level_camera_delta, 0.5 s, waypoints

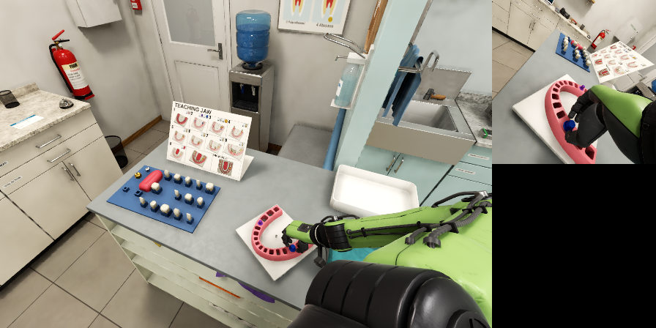R 162 720 383, 2 100 5, -72 -2 69, 24, tips 14 27 124, 23 66 125, 6 67 125, -10 40 66. Base. Head -42 42. Camera 781, 0 67 74, 100 0 0

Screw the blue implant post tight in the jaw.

R499500499500502501488t500507500i500493500m500494500r500500500 B500500500
